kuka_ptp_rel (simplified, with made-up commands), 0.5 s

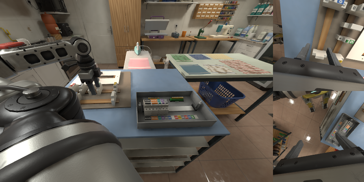R joints 159 17 -106 85 -26 104 -114, 279 -42 443, 0 0 -100, 0 100 0, 110. L joints 83 124 -77 124 97 -93 -38, 192 493 131, 0 0 -100, 63 78 0, 57. Torso joints 452. Base. Head 48 39. Camera 97 64 426, 52 58 -63, 74 -67 0

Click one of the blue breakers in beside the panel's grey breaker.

R: PTP_REL {A1 0.01, A2 -0.03, A3 0.00, A4 -0.18, A5 0.01, A6 0.14, A7 -0.06}
L: PTP_REL {A1 2.08, A2 10.57, A3 -5.66, A4 -13.12, A5 -2.55, A6 1.50, A7 -24.04}
